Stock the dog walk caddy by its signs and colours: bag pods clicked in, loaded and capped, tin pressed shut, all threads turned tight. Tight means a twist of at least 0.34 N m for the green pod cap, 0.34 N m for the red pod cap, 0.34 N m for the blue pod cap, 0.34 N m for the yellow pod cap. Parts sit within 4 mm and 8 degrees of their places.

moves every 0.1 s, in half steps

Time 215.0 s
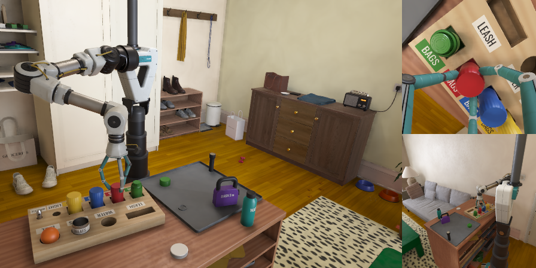C521 R425668507500600500445500417045t500473698i528510698m479522698e340566525

R500506502500540500500i461498488m523467488
R500498502500494500500i460500489m522465489
Ri460501489m520464489
Ri460501489m520463489
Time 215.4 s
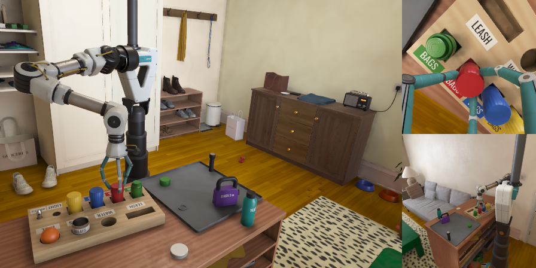C521 R425668507500600500438500421045t500473698i527511698m478522698e340566526

hold
hold
R499498504500500500500t500517496i476492493m522478492
R499496504500496500500t500506499i491499498m506491498
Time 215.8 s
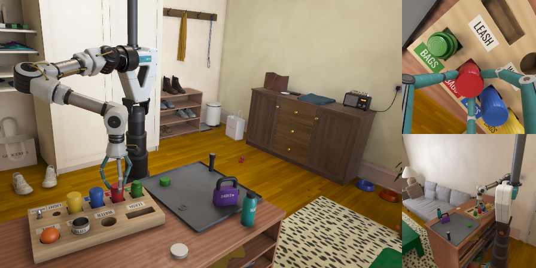C521 R425668507500600500443500418045t500473698i525514698m476520699e340566525

R499494504500494500500t500499500i501500500m500501500
R499494504500494498500t500499500i501501500m499501500
R499494504t500498500i501501500m499501500
R499492504t500498500i501501500m498500500
